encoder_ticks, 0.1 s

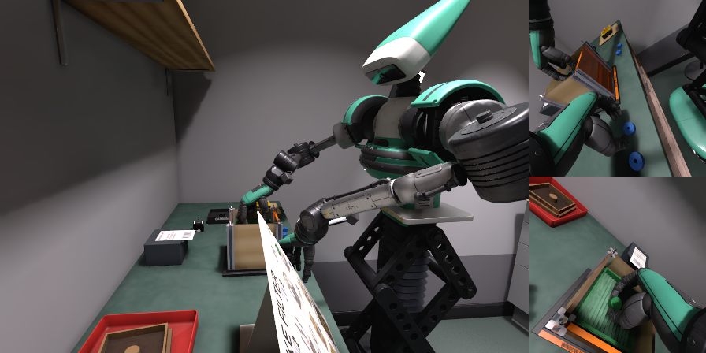R joints 58 35 -75 115 28 -85 71, 446 -39 118, -1 -1 -100, 100 5 -1, 21, tips 16 27 125, 23 62 124, 6 64 125, -10 43 56, -22 42 51. L joints 89 65 -121 122 86 -28 -25, 333 130 55, 0 0 -100, -26 96 0, 37, tips 15 -21 124, 24 -73 125, 6 -73 125, -10 -40 66, -21 -39 60. Torso joints 366. Base. Camera 479 788 450, -8 -98 -21, -100 8 0
2703,2451,1191,3359,2367,1086,2861,21,16,27,125,23,62,124,6,64,125,-10,43,56,-22,42,51,3060,2791,672,3439,3029,1731,1767,37,15,-21,124,24,-73,125,6,-73,125,-10,-40,66,-21,-39,60,366,0,0,2048

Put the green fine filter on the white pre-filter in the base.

2703,2450,1191,3359,2367,1086,2861,25,16,25,125,23,65,124,6,67,125,-11,42,56,-22,42,51,3059,2791,672,3439,3029,1731,1767,38,15,-20,124,24,-73,125,6,-73,125,-10,-40,66,-21,-39,60,366,0,0,2048
